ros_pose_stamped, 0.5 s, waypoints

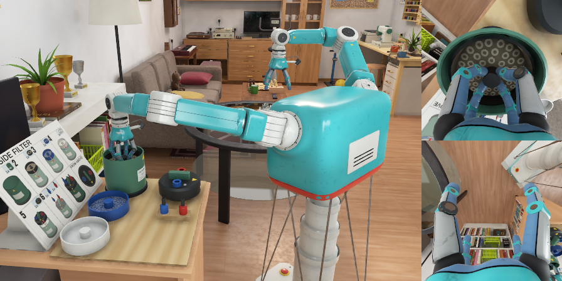R 427 -208 320, 0 0 -100, 0 100 0, 126, tips 0 -73 123, 72 0 123, 0 72 123, -72 0 123. L 524 536 141, 0 1 -100, -70 -71 -1, 24, tips 0 19 122, 19 0 122, 0 -19 123, -19 0 123. Base. Camera -588 1041 685, 71 -59 -38, -64 -77 0
right_pose: {position: {x: 0.4274, y: -0.2081, z: 0.3198}, orientation: {x: 0.000, y: -1.000, z: 0.000, w: 0.001}}
right_gripper: {position: 0.1261}
right_thumb: {thumb_x: 0.0000, thumb_y: -0.0726, thumb_z: 0.1232}
right_index: {index_x: 0.0724, index_y: 0.0000, index_z: 0.1233}
right_middle: {middle_x: 0.0000, middle_y: 0.0724, middle_z: 0.1233}
right_ring: {ring_x: -0.0724, ring_y: 0.0000, ring_z: 0.1233}
left_pose: {position: {x: 0.5235, y: 0.5364, z: 0.1414}, orientation: {x: -0.925, y: 0.381, z: 0.000, w: 0.003}}
left_gripper: {position: 0.0244}
left_thumb: {thumb_x: 0.0000, thumb_y: 0.0188, thumb_z: 0.1225}
left_index: {index_x: 0.0187, index_y: 0.0000, index_z: 0.1220}
left_middle: {middle_x: 0.0000, middle_y: -0.0190, middle_z: 0.1225}
left_ring: {ring_x: -0.0192, ring_y: 0.0000, ring_z: 0.1230}
base: {forward: 0.0000, left: 0.0000, turn_left: 0.000}

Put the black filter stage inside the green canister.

right_pose: {position: {x: 0.4274, y: -0.2081, z: 0.3197}, orientation: {x: 0.000, y: -1.000, z: 0.000, w: 0.000}}
right_middle: {middle_x: 0.0000, middle_y: 0.0723, middle_z: 0.1233}
left_pose: {position: {x: 0.5236, y: 0.5377, z: 0.0778}, orientation: {x: -0.925, y: 0.381, z: 0.001, w: 0.003}}
left_gripper: {position: 0.0097}
left_thumb: {thumb_x: 0.0000, thumb_y: -0.0140, thumb_z: 0.0977}
left_index: {index_x: -0.0222, index_y: 0.0000, index_z: 0.0861}
left_middle: {middle_x: 0.0000, middle_y: 0.0229, middle_z: 0.0846}
left_ring: {ring_x: 0.0245, ring_y: 0.0000, ring_z: 0.0831}
